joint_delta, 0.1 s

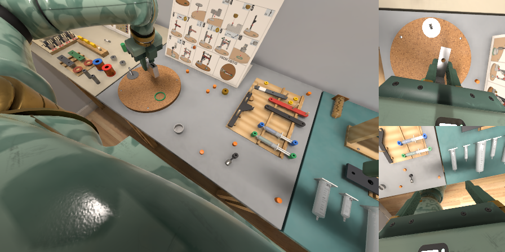R joints 126 58 -75 134 -106 132 -146, 347 -222 256, 0 0 -100, 0 -100 0, 110. L joints 105 77 -92 119 116 -120 -20, 455 427 94, 6 29 -96, 98 -22 -1, 22. Torso joints 205. Base. Head 34 63. Camera 180 36 437, 37 26 -89, 57 -82 0

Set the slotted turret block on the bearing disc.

R500500500500500500500500 L492548516446484508458478 B500500500 E499500
